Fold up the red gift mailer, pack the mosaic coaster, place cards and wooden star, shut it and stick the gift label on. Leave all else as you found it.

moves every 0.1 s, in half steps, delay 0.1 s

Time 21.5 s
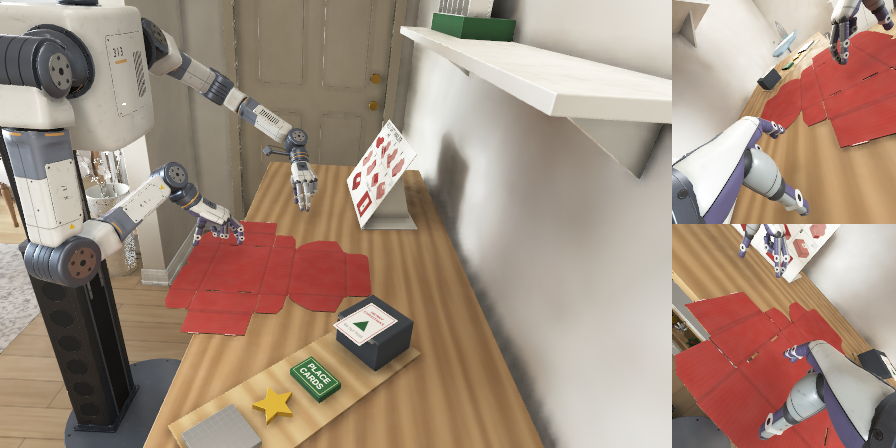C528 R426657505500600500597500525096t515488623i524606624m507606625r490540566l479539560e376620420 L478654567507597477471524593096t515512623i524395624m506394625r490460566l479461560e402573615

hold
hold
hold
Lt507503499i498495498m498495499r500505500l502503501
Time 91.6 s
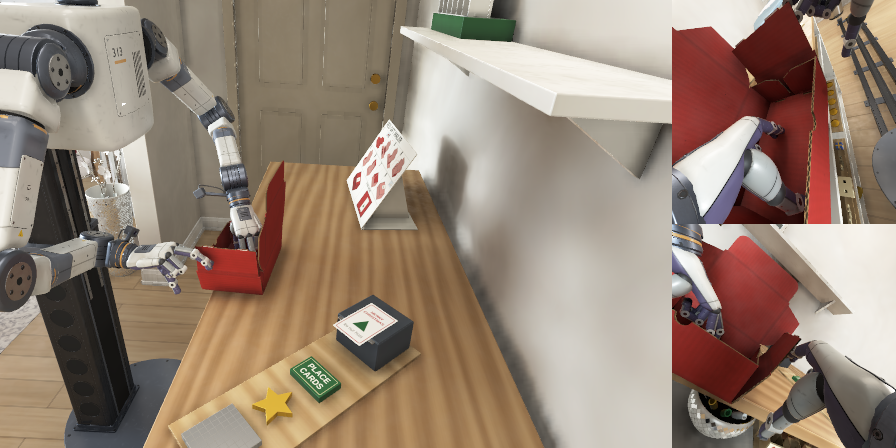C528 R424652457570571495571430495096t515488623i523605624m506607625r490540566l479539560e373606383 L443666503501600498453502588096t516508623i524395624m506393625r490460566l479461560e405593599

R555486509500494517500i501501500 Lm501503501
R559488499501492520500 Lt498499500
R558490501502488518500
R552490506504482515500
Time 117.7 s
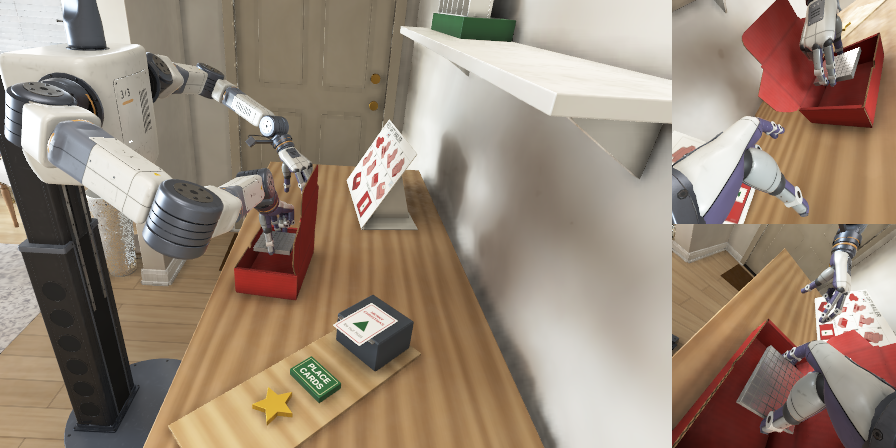C528 R468647492517598498514500599091t515493624i524600626m506598625r490542556l478542551e447581390 L476639555515598490436517575096t515512622i523394624m506393626r490460566l479461560e392571625

R498574499
R500558500
R500540500
R500532500
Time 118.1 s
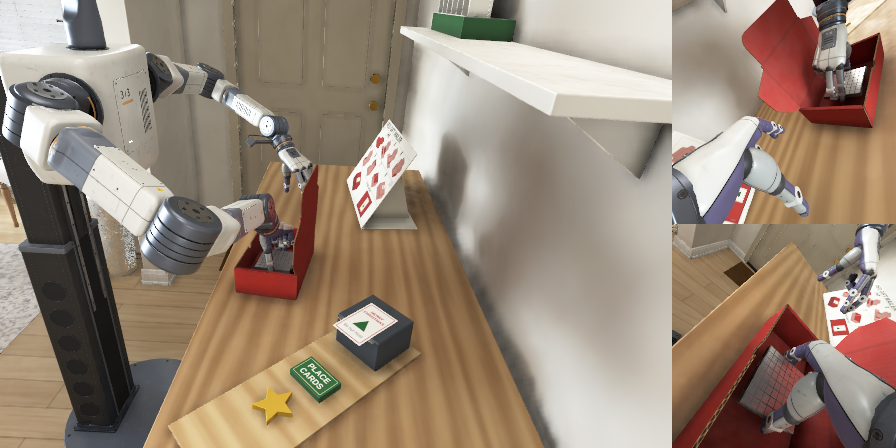C528 R468662492517599498513500599091t515493624i524600626m506598625r490542556l478542551e445589392 L476639555515598490436517575096t515512622i523394624m506393626r490460566l479461560e392571625

R500522500
R500510500
hold
hold
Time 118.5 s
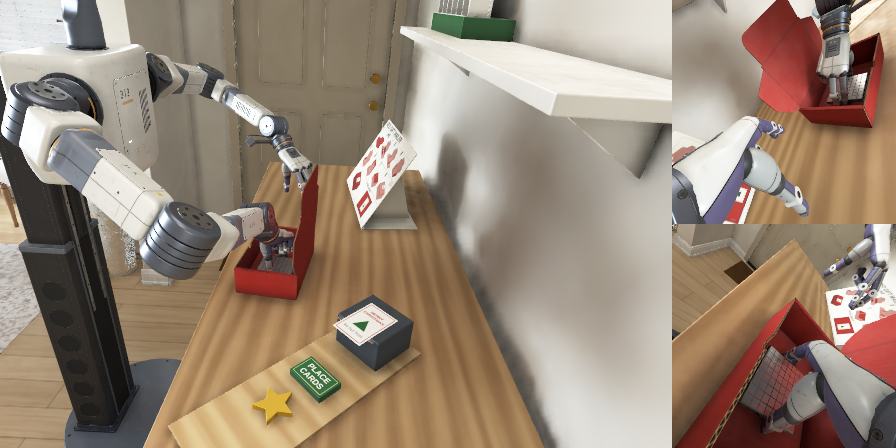C528 R468666492517598498513500599092t515493624i524600626m506598625r490542556l478542551e444591393 L476639555515598490436517575096t515512622i523394624m506393626r490460566l479461560e392571625

hold
R501504498t501514502i500495501m500493500
Rt500501500i500501500m500500501
Rt500498500i500502500m500502500
Rt500497500m500504500
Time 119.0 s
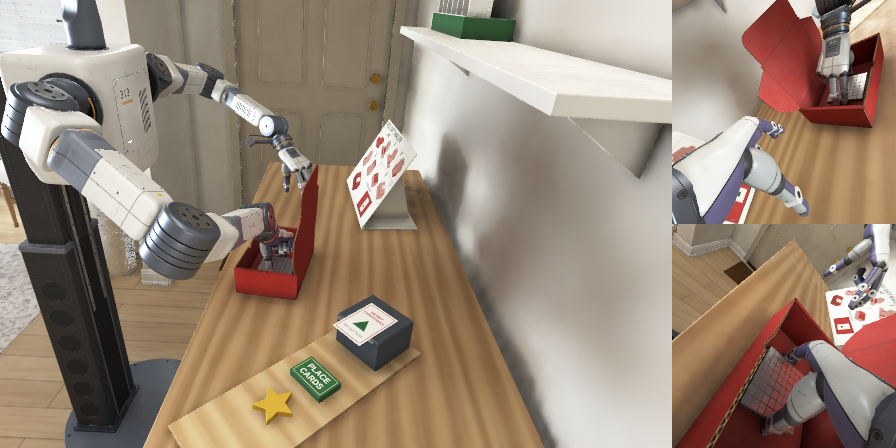C528 R468666492517598498513499599094t515491624i524601626m506599626r490542556l478542551e444591393 L476639555515598490436517575096t515512622i523394624m506393626r490460566l479461560e392571625

Rm500504500
hold
Rt500499500
R500502500
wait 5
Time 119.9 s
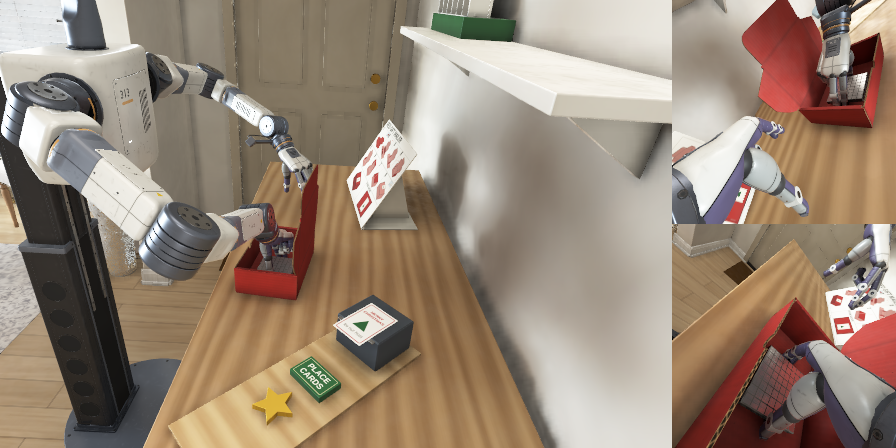C528 R468666492517598498513499599096t515488623i524602625m507603626r490542556l478542551e444591393 L476639555515598490436517575096t515512622i523394624m506393626r490460566l479461560e392571625

Ri500500499
Ri500499500
Ri500498500
Ri499496501
Ri499494502
Ri499492502
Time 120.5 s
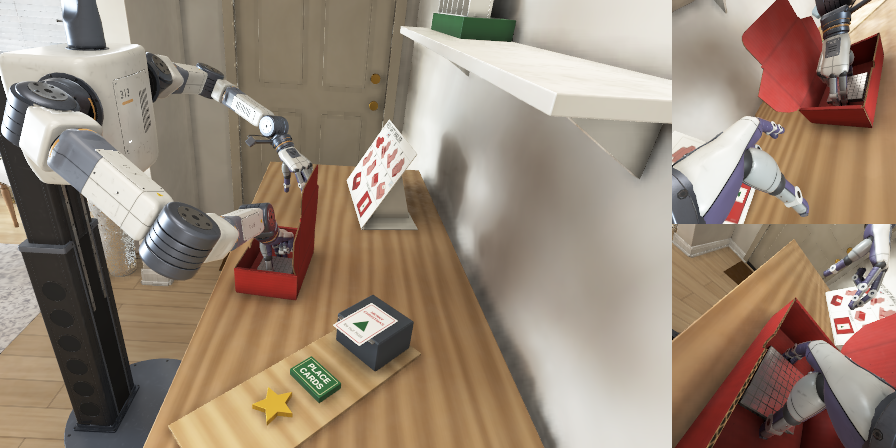C528 R468666492517598498513499599096t515488623i524602625m507603626r490542556l478542551e444591393 L476639555515598490436517575096t515512622i523394624m506393626r490460566l479461560e392571625

Ri499491502
Ri500490502
Ri500489502
Ri500489502
Ri500489502
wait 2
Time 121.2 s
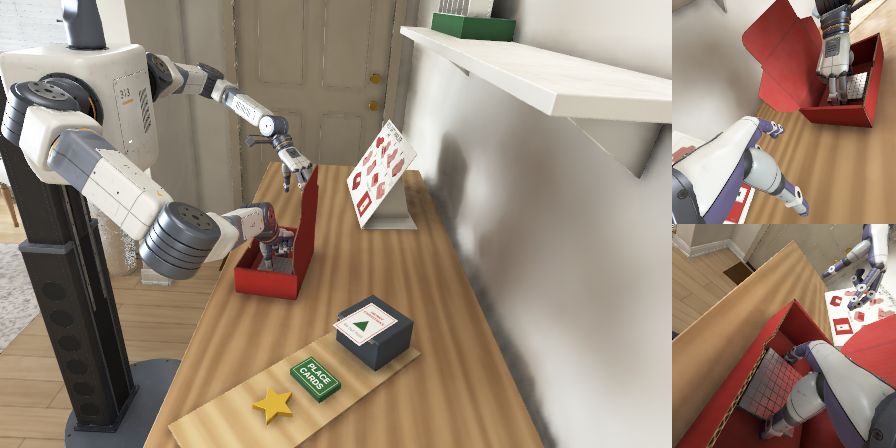C528 R468666493517598499513499599096t515487623i523596627m507603626r490542556l478542551e444591393 L476639555515598490436517575096t515512622i523394624m506393626r490460566l479461560e392571625

Rt500502501i500492501
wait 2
Ri500491502
Rt500503501i500492501
hold
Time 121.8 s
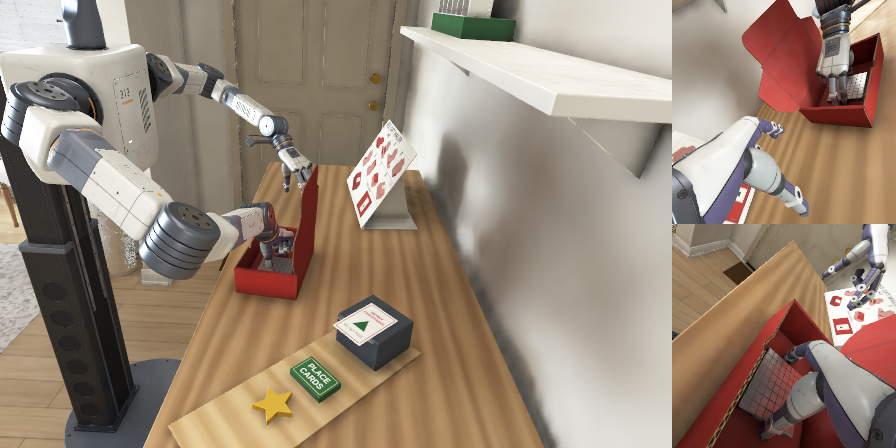C528 R468666492517598499513499599096t515487623i523596627m507603626r490542556l478542551e444591393 L476639555515598490436517575096t515512622i523394624m506393626r490460566l479461560e392571625

Rt501503501
Rt501503501i500491501
Rt501503501i500492501
hold
R499484497t500504501e507482497
R499444497
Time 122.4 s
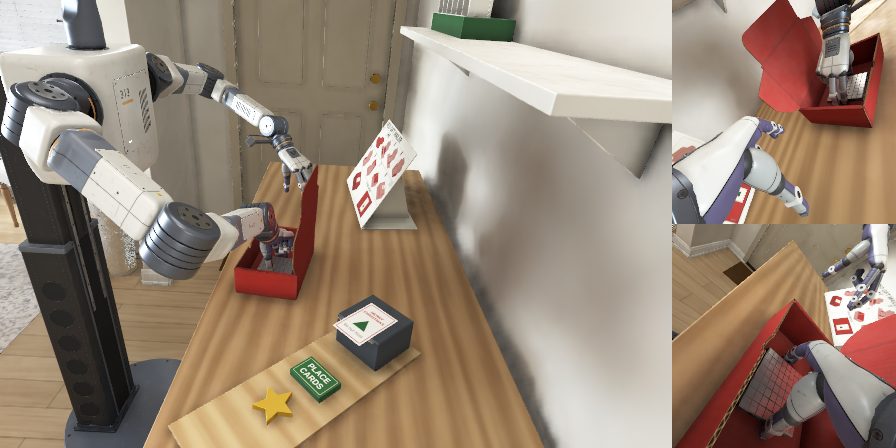C528 R468666492517598499513499599096t515487623i523596627m507603626r490542556l478542551e444591393 L476639555515598490436517575096t515512622i523394624m506393626r490460566l479461560e392571625

R501406498
R500392500
R495406479498502499500
R489434446498504496500t501506502
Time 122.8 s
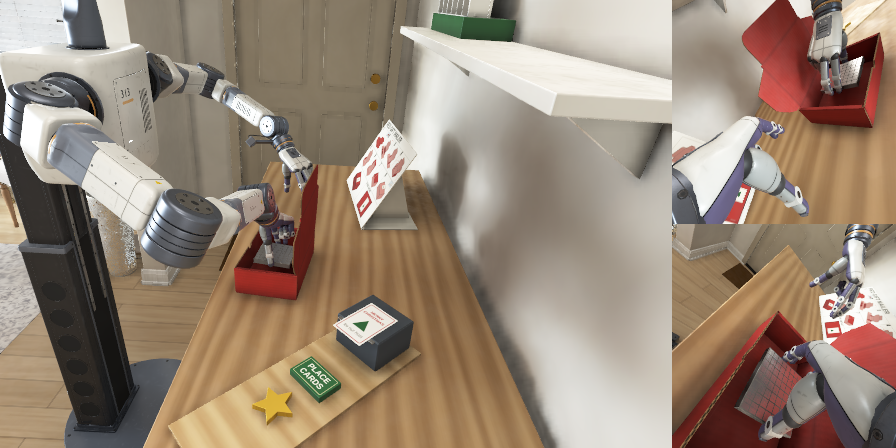C528 R468651492517598498513500599096t515486622i523593627m507603626r490542556l478542551e446583390 L476639555515598490436517575096t515512622i523394624m506393626r490460566l479461560e392571625

R483464411499508494500
R479488393497508493500e436478410
R476498387498510492500t500506502e422480408
R476502387498510492500t500507502e415476412
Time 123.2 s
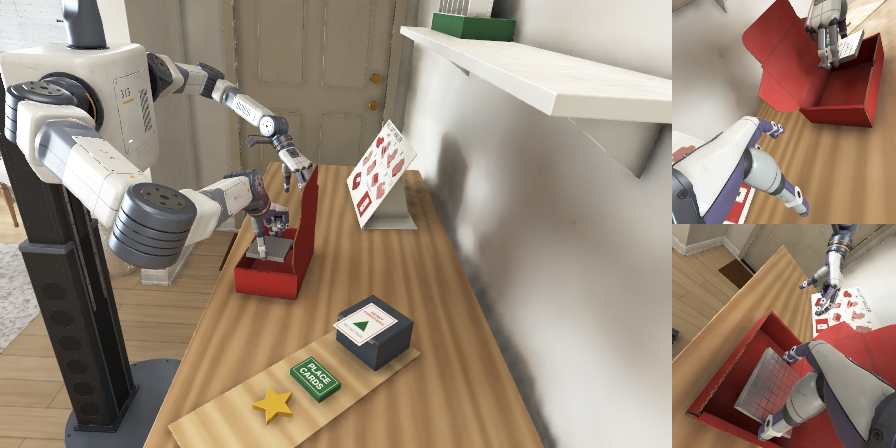C528 R466642477521598496517500598096t516487623i523593627m507603626r490542556l478542551e438577376 L476639555515598490436517575096t515512622i523394624m506393626r490460566l479461560e392571625

R476502387498510492500i499494501
R476504387496508492500
R479504386496508492500
R480504387498506492500t500507502
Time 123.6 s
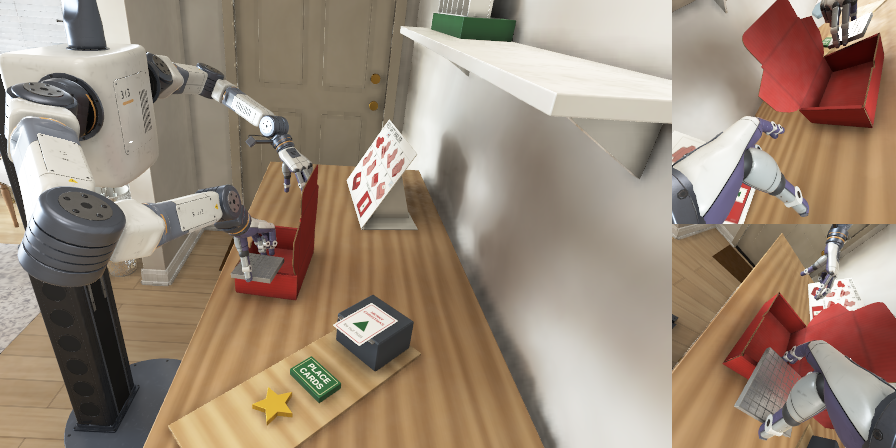C528 R462643455527596494524500597096t515487623i523594627m507603626r490542556l478542551e420572360 L476639555515598490436518575096t515512622i523394624m506393626r490460566l479461560e392571625

R492506385497500493500
R508510386497488493500
R529512398498480496500t500508502e453456480
R541514419499474497500
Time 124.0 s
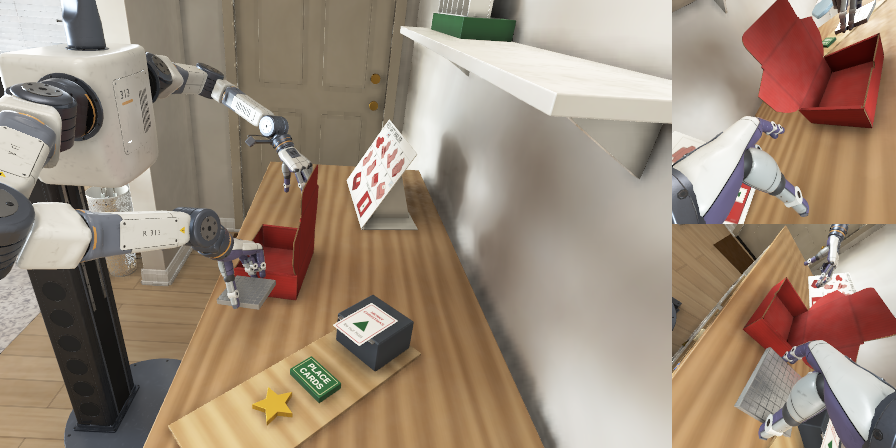C528 R460644433531595492523500597096t515488623i523594627m507603626r490542556l478542551e401565350 L476639555515598490436518575096t515512622i523394624m506393626r490460566l479461560e392571625

R547514435499472497500t500508502
R551516443498466499500t500508502
R557514445500462500500
R561516447500458500500
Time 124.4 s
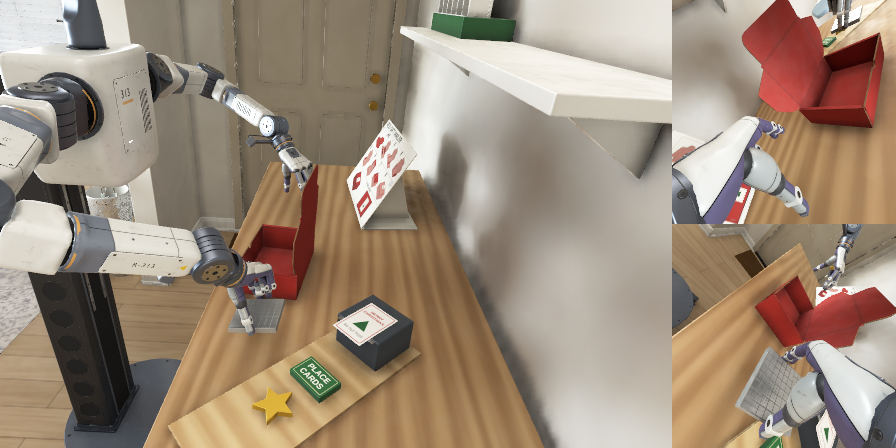C528 R469647419534594498505500600096t515488623i523594627m507603626r490542556l478542551e400562349 L476639555515598490436517575096t515512622i523394624m506393626r490460566l479461560e392571625

R563516447500458500500
R562516448500458500500t500507501
R563516447500460500500t500506501
R562518445500460500500
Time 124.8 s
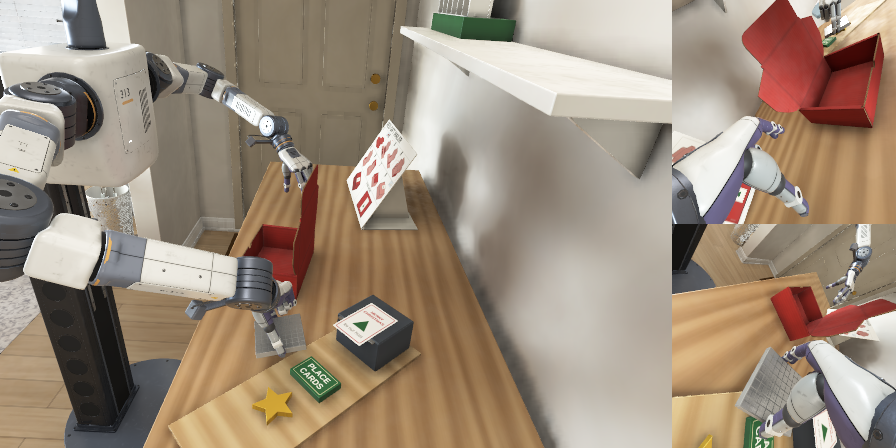C528 R481650409533594508477500597096t515488623i523594627m507603626r490542556l478542551e409566353 L476639555515598490436517575096t515512622i523394624m506393626r490460566l479461560e392571625

R563518444500460500500t500505501
R565518445500460500500t500504501
R563516447498460499500
R545512463498472499500
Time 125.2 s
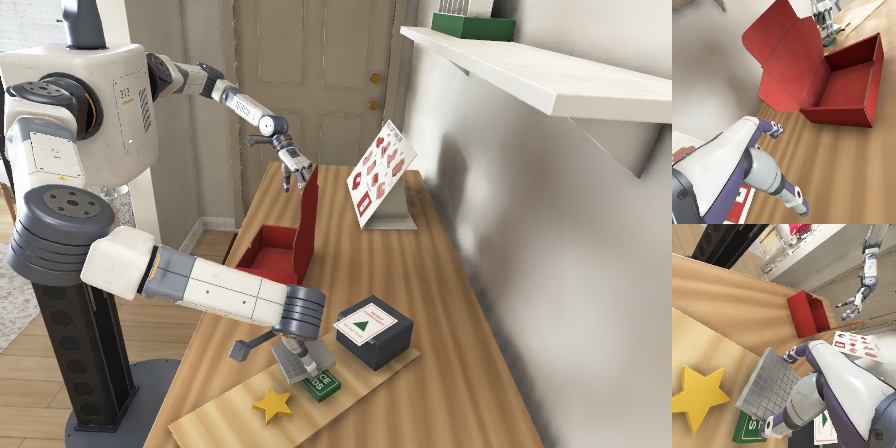C528 R494653399529594517452499588096t515488623i523594627m507603626r490542556l478542551e423572361 L476639555515598490436517575096t515512622i523394624m506393626r490460566l479461560e392571625

hold
hold
R498498496
hold
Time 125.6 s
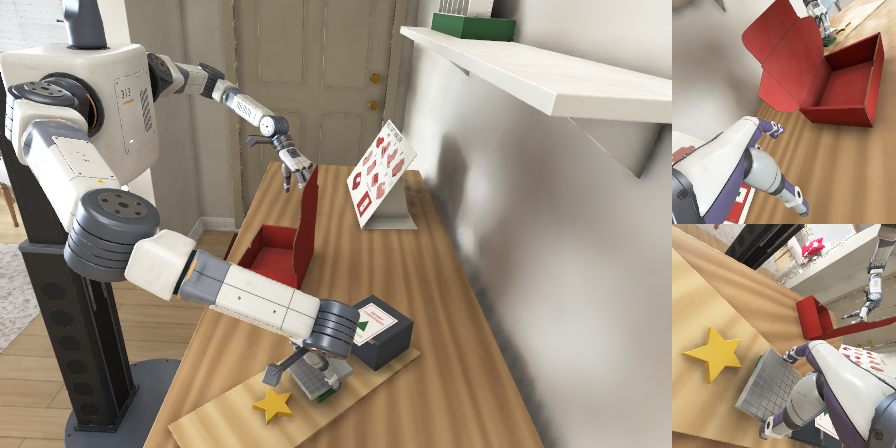C528 R499655394527594521441499581096t515488623i523594627m507603626r490542556l478542551e431575368 L477639555515598490436517575096t515512622i523394624m506393626r490460566l479461560e392571625

hold
hold
hold
hold
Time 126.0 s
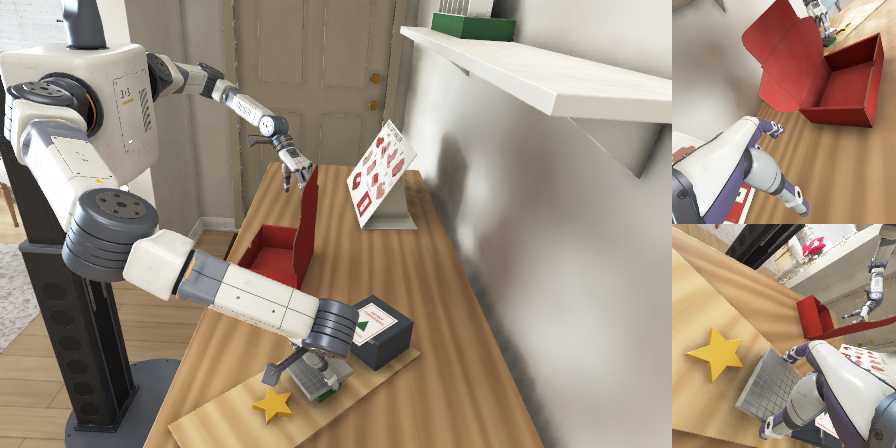C528 R499655394527594520441500581096t515488623i523594627m507603626r490542556l478542551e431575368 L477639555515598490436517575096t515512622i523394624m506393626r490460566l479461560e392571625

hold
hold
hold
Rt501504501
hold
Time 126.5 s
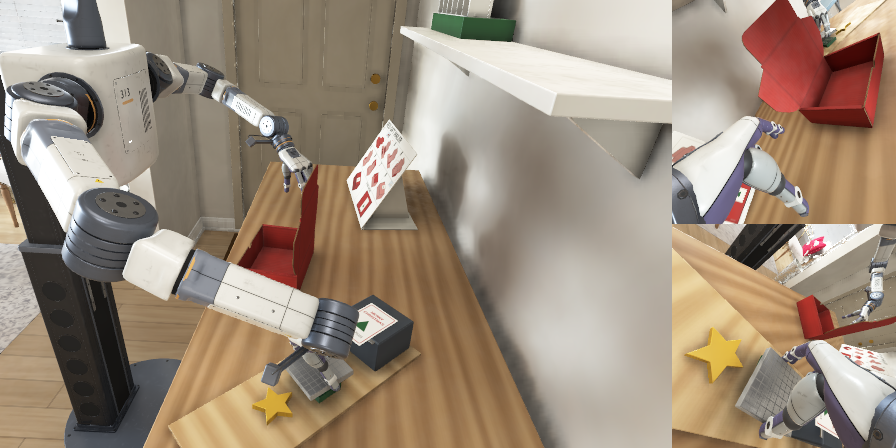C528 R499655394527594520441500581096t515488623i523594627m507603626r490542556l478542551e431575368 L476639555515598490436517575096t515512622i523394624m506393626r490460566l479461560e392571625

hold
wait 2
Rt500505501
R499508502500496500500t499505501
R501532503500488500500i499493501
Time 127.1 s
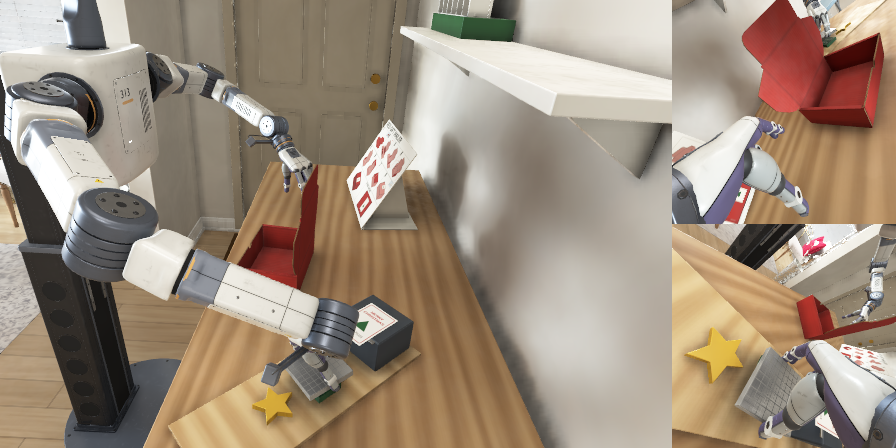C528 R499655394527594520441500581096t516488623i523594627m507603626r490542556l478542551e431575368 L476639555515598490436517575096t515512622i523394624m506393626r490460566l479461560e392571625

R503550502500486500500e530526538
R503552502500490500500
R503538499
R498530499
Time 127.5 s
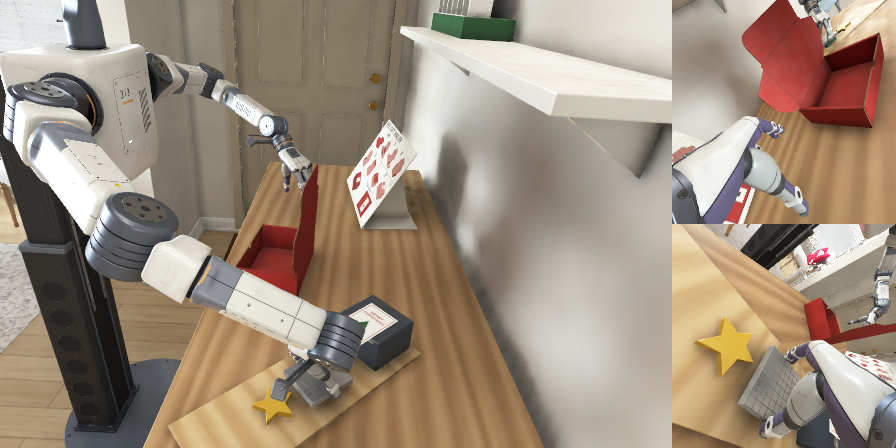C528 R499661394526594523436499577096t515489623i521596627m507603626r490542556l478542551e435579374 L476639555515598490436517575096t515512622i523394624m506393626r490460566l479461560e392571625

R500530500
R502528501
Rt502504501
hold
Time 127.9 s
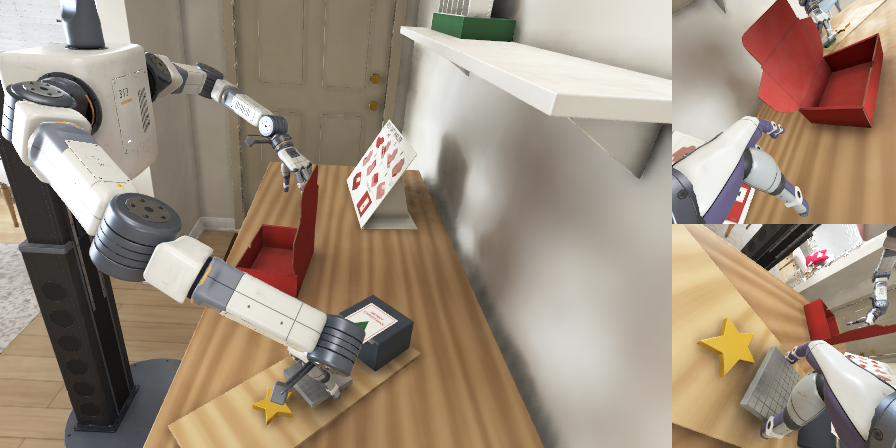C528 R499661394525594524435498576096t514489623i520596626m507603626r490542556l478542551e436580375 L476639555515598490436518575096t515512622i523394624m506393626r490460566l479461560e392571625

Ri503492502
hold
Rt502503501i504492502
Rt503503501
Ri505492502
Ri505492501
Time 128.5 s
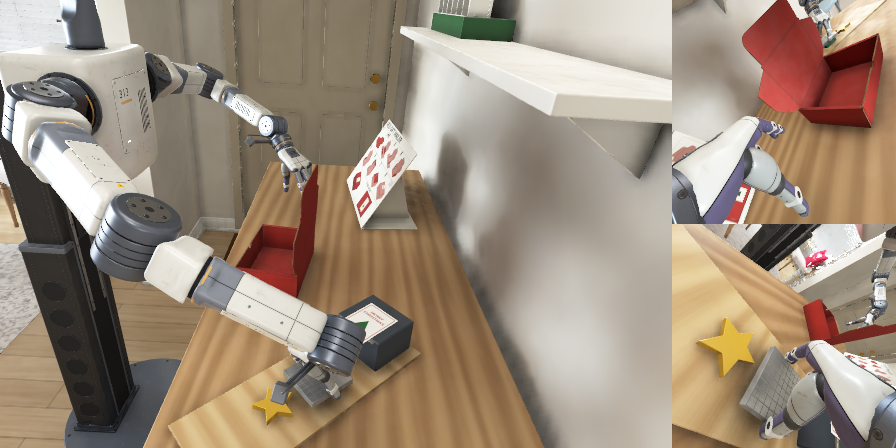C528 R499661394525594525435497576096t515488622i521595627m507603626r490542556l478542551e436580375 L476639555515598490436518575096t515512622i523394624m506393626r490460566l479461560e392571625

Ri505492501
Ri505494501
Rt501505501i505493501
hold
Rt500508503i503502500m500496500r500498510l501497509
Rt499506502i501505499
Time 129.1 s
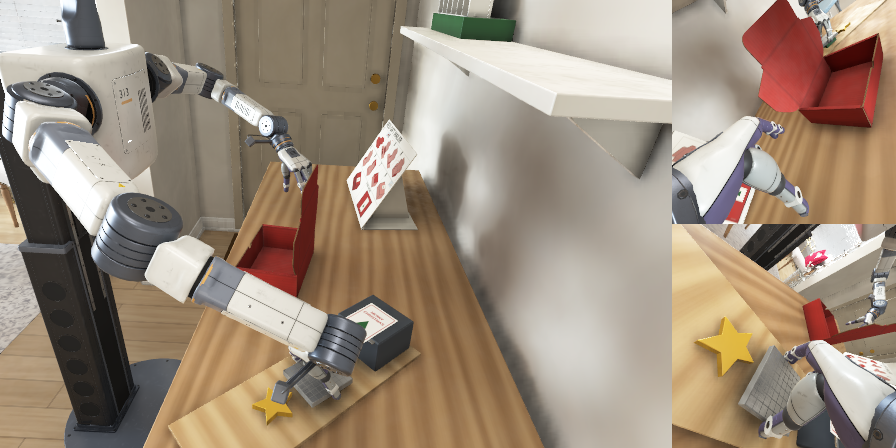C528 R500661394525594525436497576096t516488623i523596627m507603626r490542556l478542551e436580376 L476639555515598490436518575096t515512622i523394624m506393626r490460566l479461560e392571625

Ri501505499m500496500
Rt500504501i502504499m500496500
Rt501503501m500501500
Rt501512503i500493502m500495501r500500499l500500499
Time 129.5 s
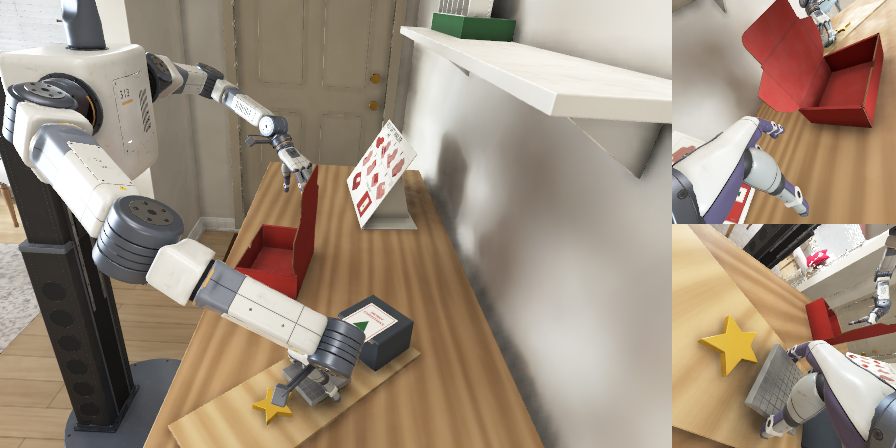C528 R499664395525594524435498576096t514488623i523604625m506601625r490540566l479539560e436581376 L476639555515598490436517575096t515512622i523394624m506393626r490460566l479461560e392571625

Rt502514503i499492502m500493500r500500497l500500498
Rt502515503i499491502m500492500l500500497
Rt502515503i499491502m500492500r500500497
Rt502515503i500490502m500491500r500500497l501501497
Rt502516504i500490503m500491501
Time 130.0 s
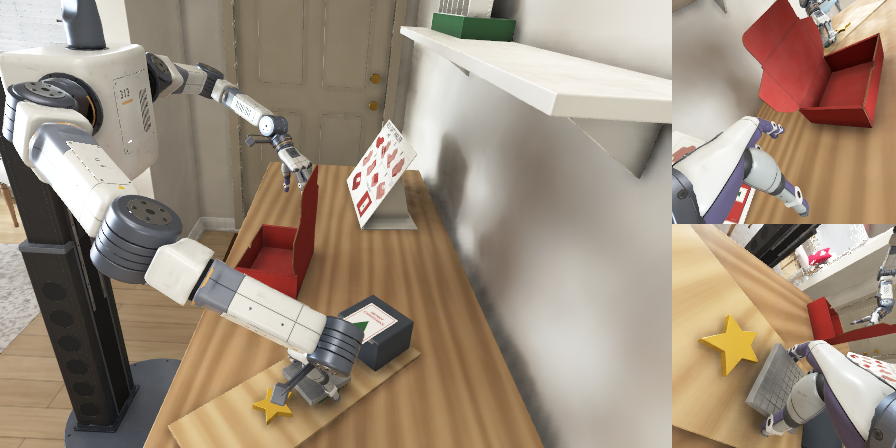C528 R499664395526594523435499576096t514491624i522603625m506600625r490540563l479539557e436581375 L476639555515598490436517575096t515512622i523394624m506393626r490460566l479461560e392571625

Rt499494498i500506498m500506500r500500498
Rt498486495i501508498m500509499l500500499
Rt497484492i501504498m501509498
Rt498489495i502503498m501509498
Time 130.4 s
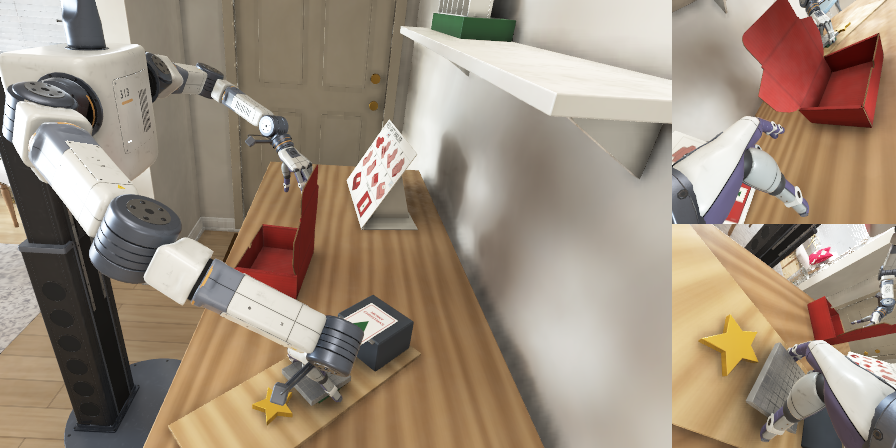C528 R499664394526594522435500576096t513485622i523609623m506605625r490540560l479540555e436581375 L476639555515598490436517575096t515512622i523394624m506393626r490460566l479461560e392571625

Rt500497499i501504499
Rt501503502i501504499m500504500
Rt501502501i500504498m499503500
Rt500501500i499504498
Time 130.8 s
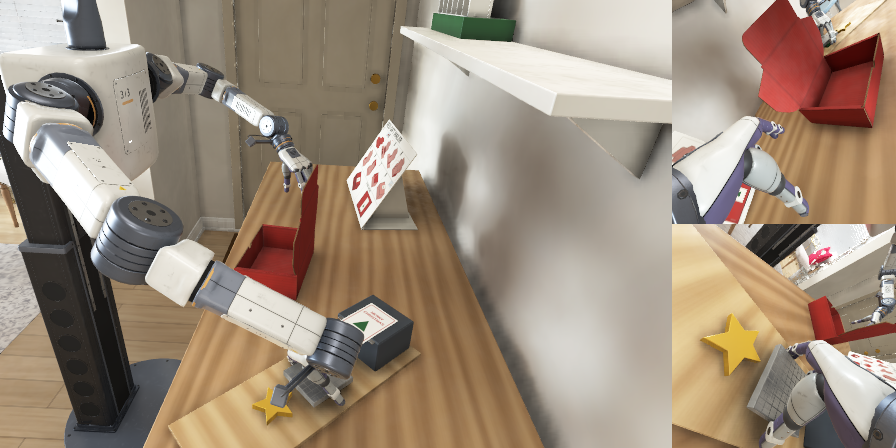C528 R499665394526594522435500576096t512480620i524612622m507614623r490540560l479540554e436581375 L476639555515598490436517575096t515512622i523394624m506393626r490460566l479461560e392571625

Rm499503500
Rt501503501
Rt502505502i500504498
hold
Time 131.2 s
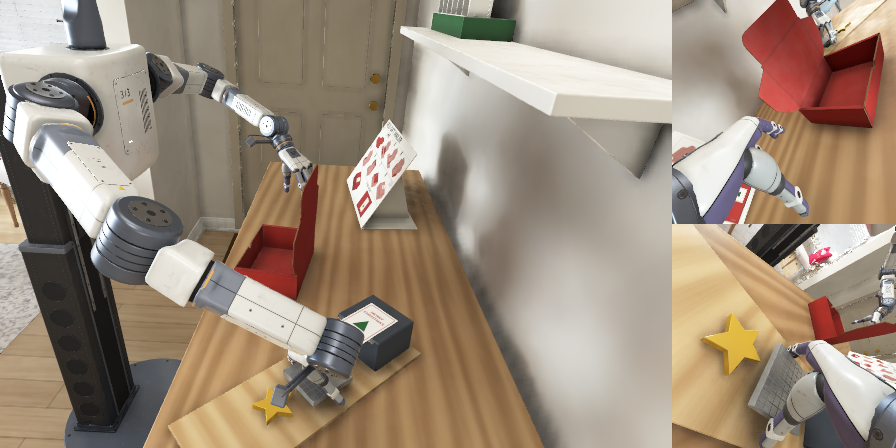C528 R499665394526594522435500576096t512480619i523614621m506618623r490540560l479540554e436581375 L476639555515598490436517575096t515512622i523394624m506393626r490460566l479461560e392571625

Rt501503502i500503498
hold
Ri500502499
R502494501497500505500t501501501
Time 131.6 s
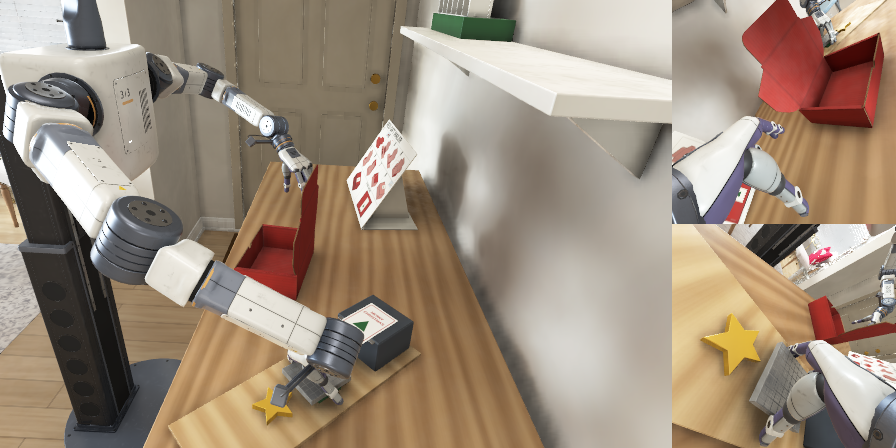C528 R499665394526594522435500576096t513483621i523615620m506618623r490540560l479540554e436581375 L476639555515598490436517575096t515512622i523394624m506393626r490460566l479461560e392571625

R504482505487502515500
R507476507485502519500
R504484505i500498501m499500500
R502494501497500505500i499497501m498500500
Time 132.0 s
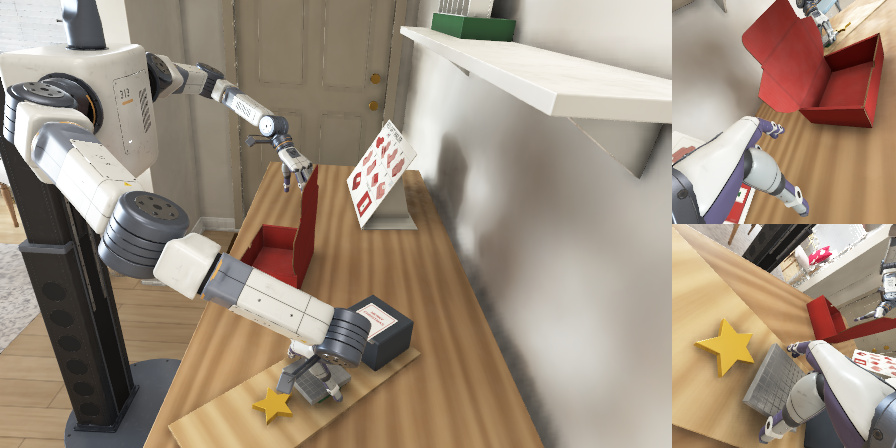C528 R500662395519597516436500577096t514485622i523619618m506618623r490540560l479540554e438579377 L476639555515598490436517575096t515512622i523394624m506393626r490460566l479461560e392571625

hold
hold
Ri500498501
Ri500497502
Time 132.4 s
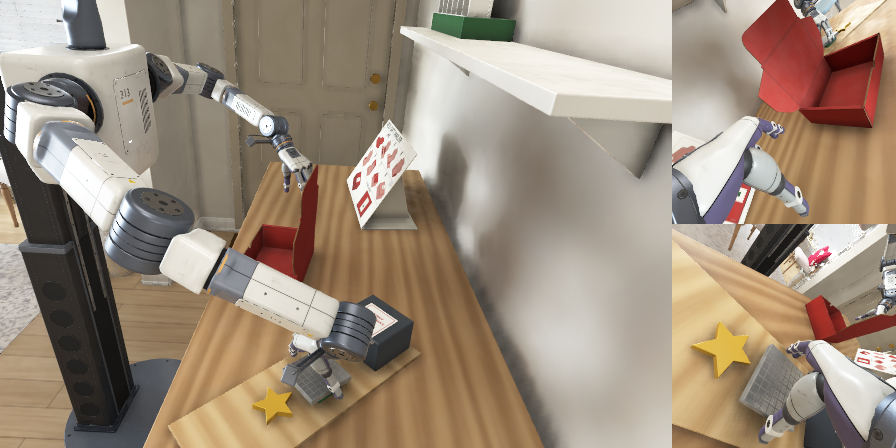C528 R500661395517597515436500577096t514485622i522615619m504618623r490540560l479540554e439579378 L476639555515598490436517575096t515512622i523394624m506393626r490460566l479461560e392571625

Rt501508503i501480506m502483502r500500506l500499505
Ri501482505
hold
Rt500502500i501499500m501494500
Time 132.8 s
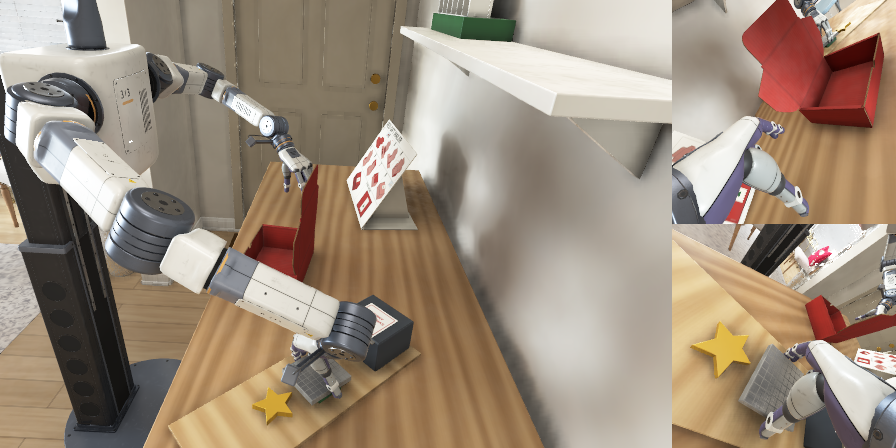C528 R500661395517597515436500577096t515490624i523600625m506604625r490540564l479539558e439579378 L476639555515598490436517575096t515512622i523394624m506393626r490460566l479461560e392571625

Rt501500500m500495500
Rt500499500m500495500
Rt500508502i500495501m500498500
R500496500t500520504i499490502m500494501r500500498l500501498
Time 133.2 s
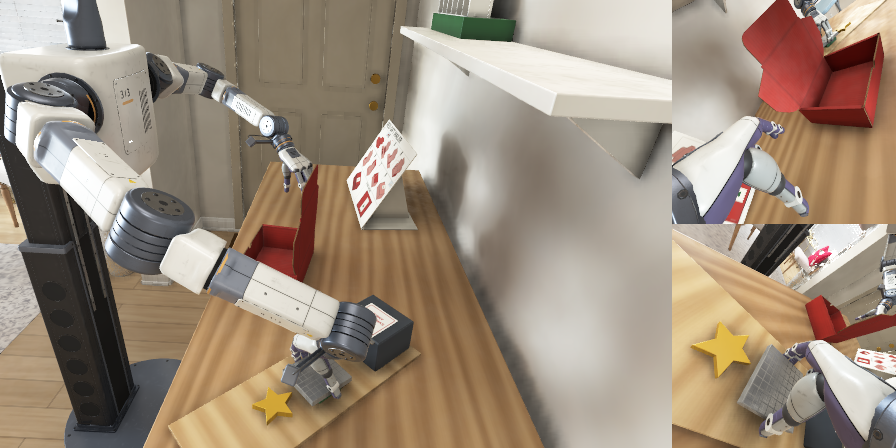C528 R500661395517597515436500577096t515489623i524600625m506599625r490540566l479539559e439579378 L476639555515598490436517575096t515512622i523394624m506393626r490460566l479461560e392571625

R497474501t500531504i499486502m500490501r500500497l501500497
R495448504500504500500t501531503i499484502m500486500l501501497
R480440518500516500500i499483502m500485500r500500497l501501497
R457450534500528500500r500500497e434450426
